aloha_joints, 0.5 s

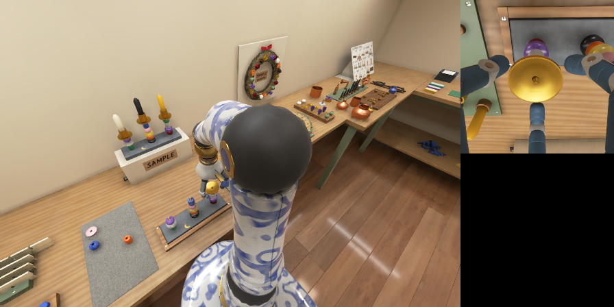R joints 54 1 39 127 -1 51 -74, 369 -83 125, 1 1 -100, 50 87 1, 62, tips 0 -39 146, 34 19 146, -34 19 146. Torso joints 434. Base. Camera 6 101 683, 58 -43 -69, -60 -80 0
[0.944, 0.026, 0.684, 2.224, -0.010, 0.893, -1.299, 0.44, 0.000, -0.039, 0.146, 0.034, 0.019, 0.146, -0.034, 0.019, 0.146, 0.434, 0.000, 0.000, 0.000]

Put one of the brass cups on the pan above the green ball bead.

[0.994, 0.108, 0.668, 2.055, -0.070, 0.995, -1.365, 0.29, 0.000, -0.030, 0.146, 0.024, 0.014, 0.146, -0.025, 0.015, 0.146, 0.434, 0.000, 0.000, 0.000]
